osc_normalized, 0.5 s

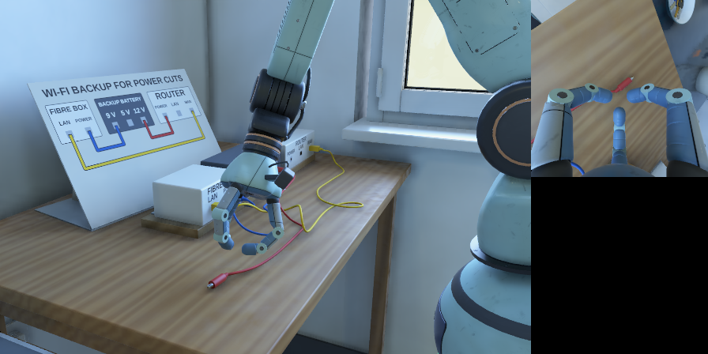R 335 107 824, 5 51 -86, 91 34 25, 24, tips 0 -20 133, 17 10 133, -17 10 133. Base. Camera 3 685 1144, 41 -86 -29, -90 -43 0

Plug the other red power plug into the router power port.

[0.024, 0.056, -0.135, 0.000, 0.000, 0.000, 0.66, 0.000, 0.000, 0.000, 0.000, 0.000, 0.000, 0.000, 0.000, 0.000, 0.000, 0.000, 0.000]
